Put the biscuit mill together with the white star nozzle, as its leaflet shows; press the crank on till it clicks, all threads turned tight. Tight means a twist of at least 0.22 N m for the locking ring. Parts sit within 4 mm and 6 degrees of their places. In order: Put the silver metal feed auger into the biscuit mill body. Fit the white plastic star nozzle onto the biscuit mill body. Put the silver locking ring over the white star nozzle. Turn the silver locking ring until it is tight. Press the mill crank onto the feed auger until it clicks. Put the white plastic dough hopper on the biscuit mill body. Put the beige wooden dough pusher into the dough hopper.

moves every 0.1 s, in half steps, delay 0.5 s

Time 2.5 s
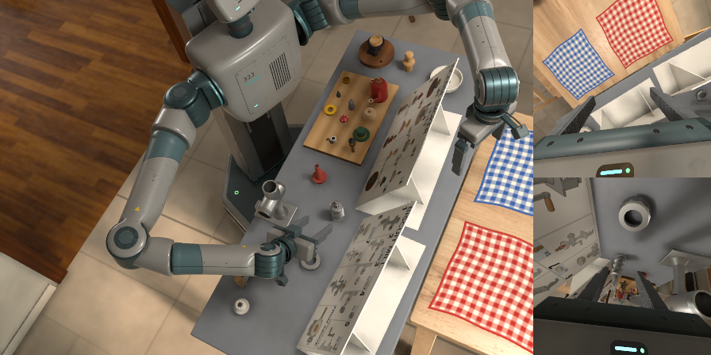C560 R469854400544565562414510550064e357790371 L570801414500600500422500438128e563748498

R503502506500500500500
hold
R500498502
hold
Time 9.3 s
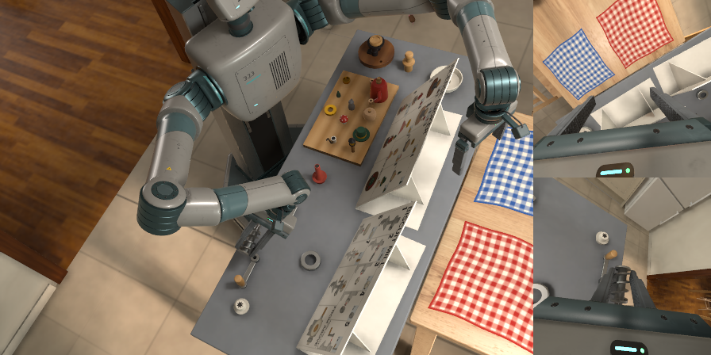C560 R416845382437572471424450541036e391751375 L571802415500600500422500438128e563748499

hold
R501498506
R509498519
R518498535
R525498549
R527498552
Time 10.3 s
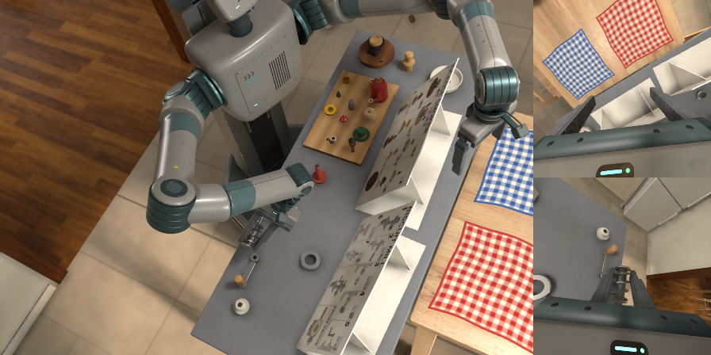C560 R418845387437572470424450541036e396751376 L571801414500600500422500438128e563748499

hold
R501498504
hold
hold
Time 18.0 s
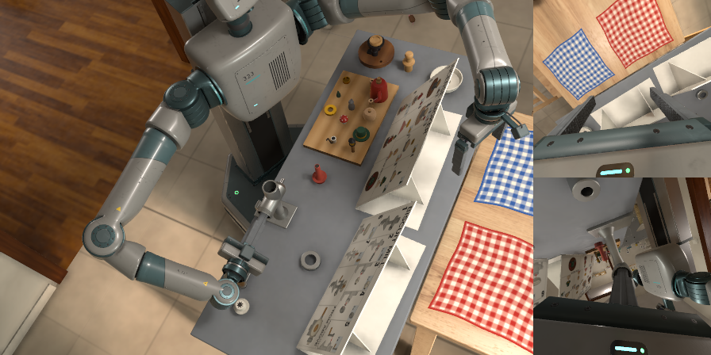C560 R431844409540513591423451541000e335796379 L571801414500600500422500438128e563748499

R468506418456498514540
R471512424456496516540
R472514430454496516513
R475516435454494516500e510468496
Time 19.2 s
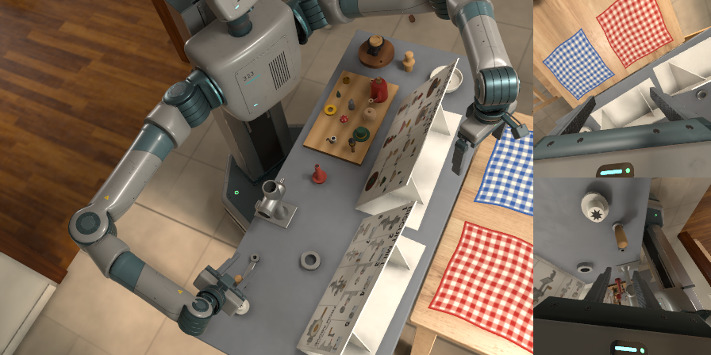C560 R416848372528569567429469563050e333784381 L570801414500600500422500438128e563748499

R485512458454488514500
R485512462456488514500
R486514466458488515500e500486502
R489514471460488513500
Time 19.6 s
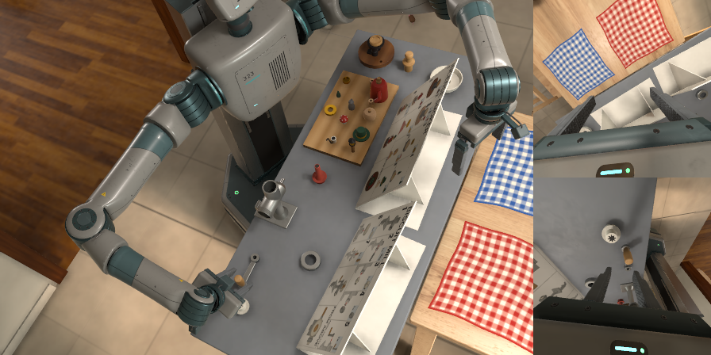C560 R413851363519585550427478565050e332781381 L570801414500600500422500438128e563748498

R494514479467490510500
R498516488477492506500
R499518496489496504500
R498516502
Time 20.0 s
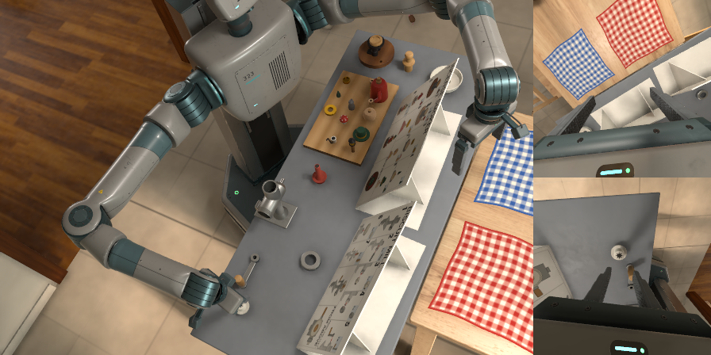C560 R409854354508597522424491564050e331780382 L570801414500600500422500438128e563748499

hold
hold
R500498502
hold
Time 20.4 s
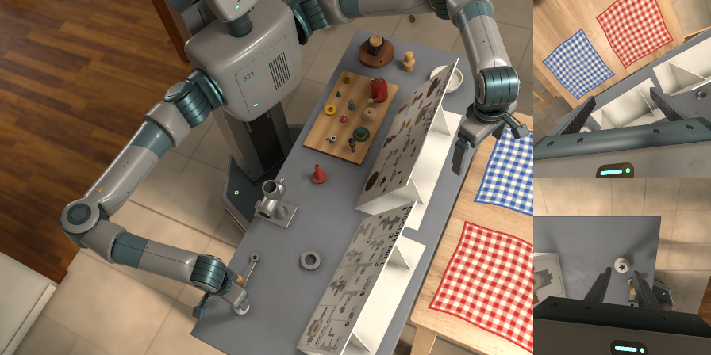C560 R408857349501600502420499560050e330778383 L570801414500600500422500438128e563749498

hold
R501516504
R501534504
R501546504498502500500
R500544502
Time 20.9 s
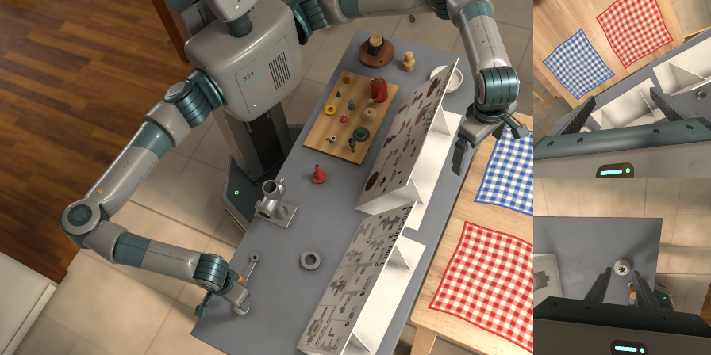C560 R408859349500600500419500559050e331779383 L570801414500600500422500438128e563749498

R500534502
R500522502
R500510502
hold
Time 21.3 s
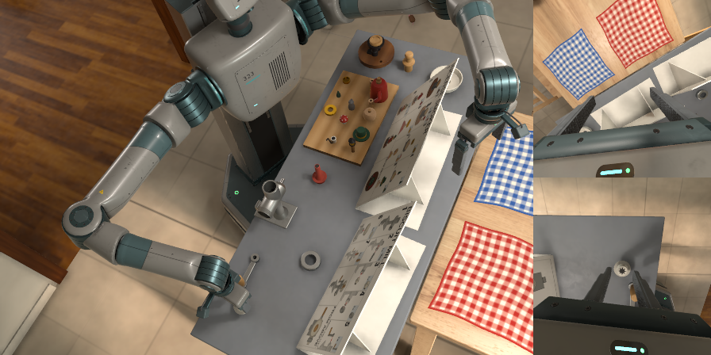C560 R408863349499600500419499559050e331780383 L570801414500600500422500438128e563749498

hold
R500496502500500500460
R500496502500500500460
R500496502500500500460
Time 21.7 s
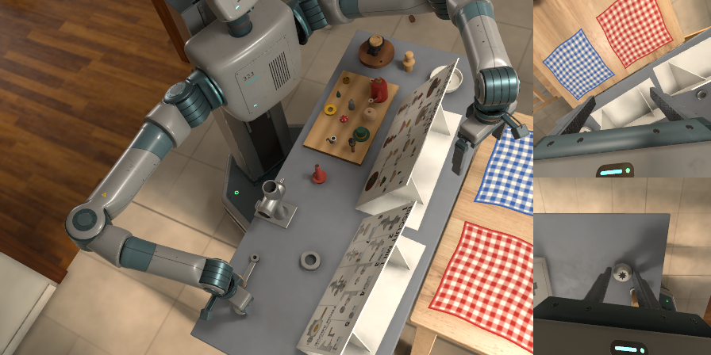C560 R408869349499600500420500560050e332782382 L570801414500600500422500438128e563749498

hold
hold
hold
R500490502
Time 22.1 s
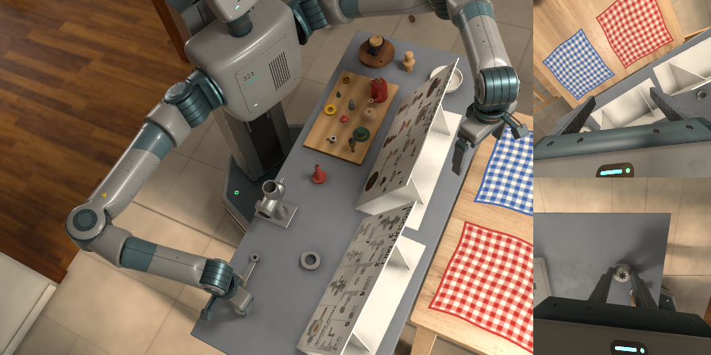C560 R408870349499600500420500560028e332782382 L570801414500600500422500438128e563749498

R500482502
R501466504502500498500
R501452506505500495500e500486502
R501446508518498489500e495486505
R504448510530498485500
R506452511537498479500
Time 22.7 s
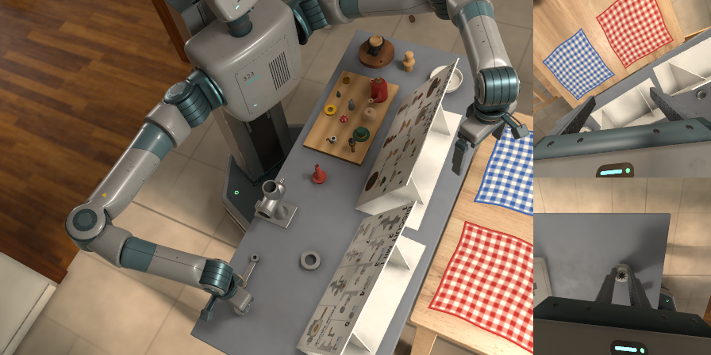C560 R408869349499600500420500560027e332782382 L570801414500600500422500438128e563749498

R508452511539498477500
R507454515540498475500
R507456519538498475500
R508460525538498475500
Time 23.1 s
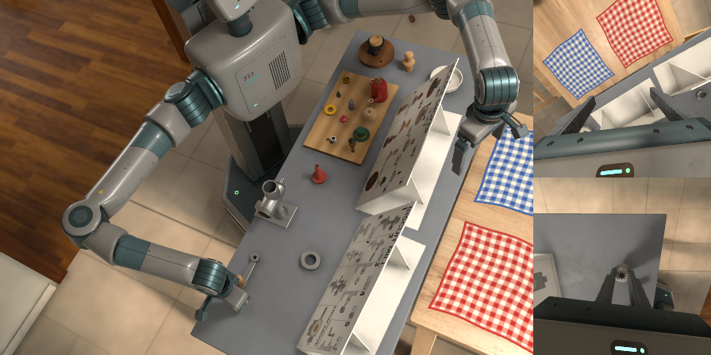C560 R408861350504600506420499560027e330780383 L570801414500600500422500438128e563748498

R511464531538496475500
R510468537540496475500
R513474540538496475500
R512478545538498475500
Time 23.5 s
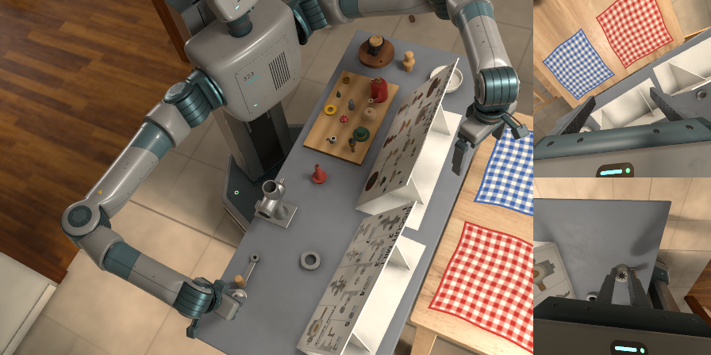C560 R409854352517594530419497558027e330781383 L570801414500600500422500438128e563749498

R514482546538498475500e511518492
R514486548540498473500e513516492
R515488550540496473500e516520489
R515492552538496475500e513528492
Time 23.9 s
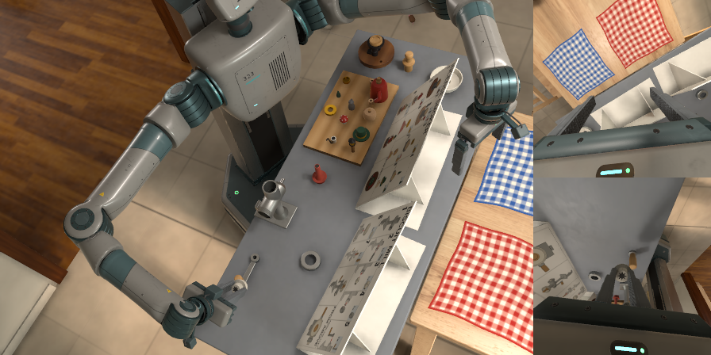C560 R411848357530580551417495555027e331783382 L570801414500600500422500438128e563749499

R517490554538496475500e513532492
R518492560538498475500e513532492
R522492567540498475500
R526494581540498475500
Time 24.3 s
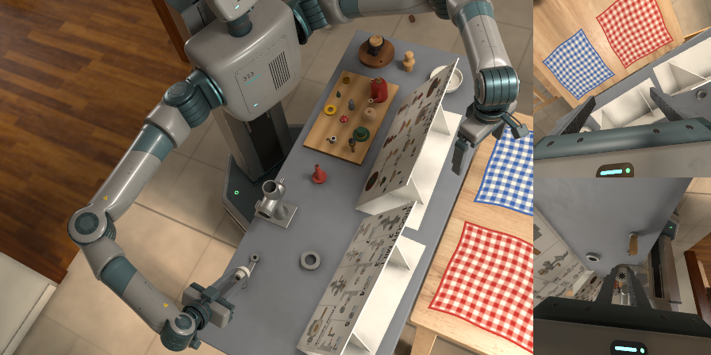C560 R413845363539563567416496553027e331786382 L570801414500600500422500438128e563748499

R532494590538498475500
R532496592532498476500
R531498586527498481500
R526498569518500487500
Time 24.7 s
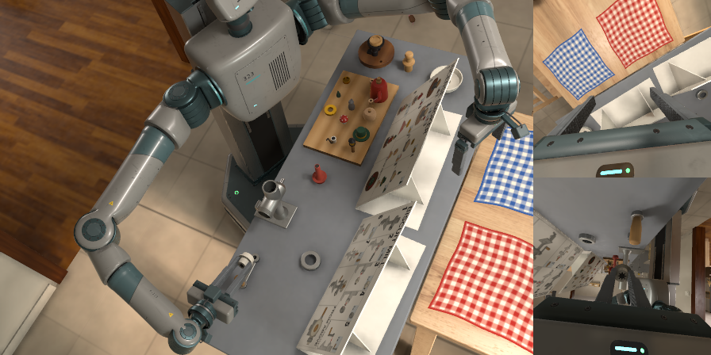C560 R417844374546536581414497550027e333791381 L570801414500600500422500438128e563748499

R521498551511500492500
R514496534
R508498523
R504498511
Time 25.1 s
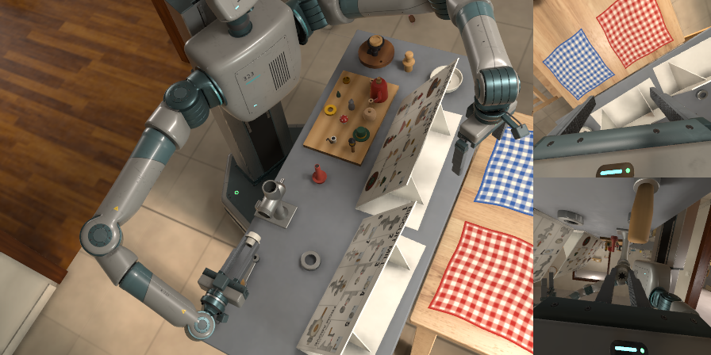C560 R421844387548512587413498548027e333797381 L570801414500600500422500438128e563749499

R501498506500500500500
hold
hold
R506498511e509496494
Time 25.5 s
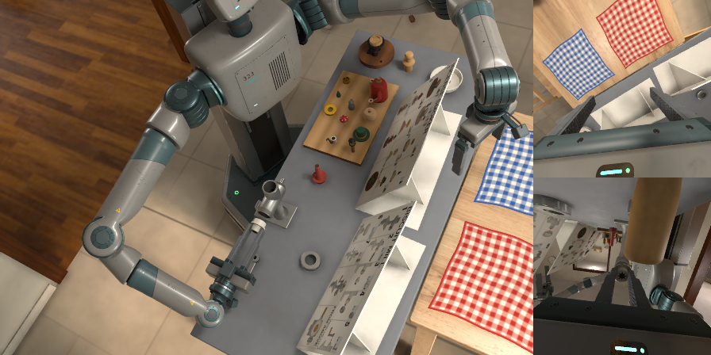C560 R425843398548501588412500548027e332800381 L570801414500600500422500438128e563749498

R512498520
R515498528
R513498530498500500500
R513498528
R513498526
R512498520
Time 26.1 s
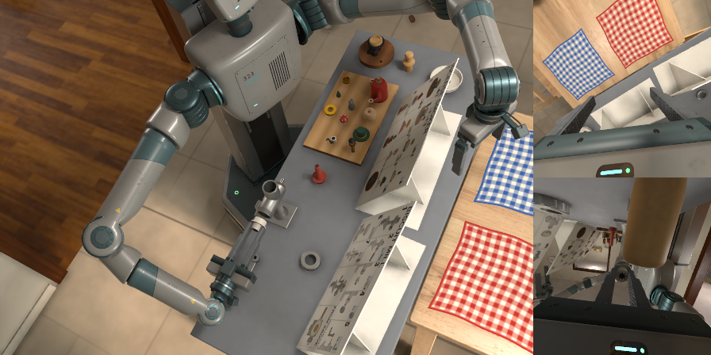C560 R426844398548501588412500548027e332800381 L570801414500600500422500438128e563749498

R507498515
R504498510
hold
hold
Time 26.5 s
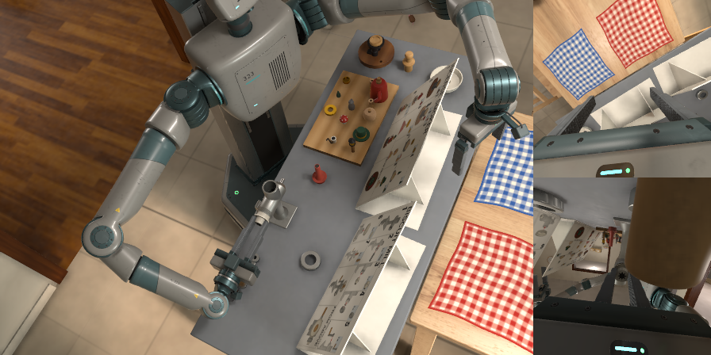C560 R428844403548502588412500548027e332799381 L570801414500600500422500438128e563749498

R503498508500500500515
hold
hold
hold
